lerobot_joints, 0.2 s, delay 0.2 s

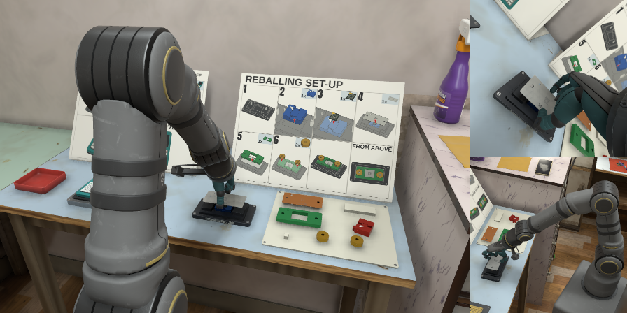R joints -19 10 0 125 -24 9 25, 462 144 33, 1 -4 -100, 96 28 0, 25, tips 13 14 90, 13 65 91, 6 37 57. Torso joints 428. Base. Camera -111 -244 504, 75 47 -46, 53 -85 -1
{"j1.pos": -19.2, "j2.pos": 9.8, "j3.pos": 0.4, "j4.pos": 125.2, "j5.pos": -24.1, "j6.pos": 9.0, "j7.pos": 25.1, "grip.pos": 30, "thumb_x.pos": 13.3, "thumb_y.pos": 13.6, "thumb_z.pos": 90.4, "index_x.pos": 13.4, "index_y.pos": 64.5, "index_z.pos": 91.0, "middle_x.pos": 5.6, "middle_y.pos": 37.0, "middle_z.pos": 56.8, "t1.pos": 428.4, "forward.pos": 0.0, "left.pos": 0.0, "turn_left.pos": 0.0}

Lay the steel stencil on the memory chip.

{"j1.pos": -20.4, "j2.pos": 9.9, "j3.pos": -0.6, "j4.pos": 125.6, "j5.pos": -25.3, "j6.pos": 8.6, "j7.pos": 26.5, "grip.pos": 27, "thumb_x.pos": 13.3, "thumb_y.pos": 15.2, "thumb_z.pos": 89.9, "index_x.pos": 13.5, "index_y.pos": 62.8, "index_z.pos": 90.5, "middle_x.pos": 5.6, "middle_y.pos": 37.0, "middle_z.pos": 56.7, "t1.pos": 428.3, "forward.pos": 0.0, "left.pos": 0.1, "turn_left.pos": 0.0}
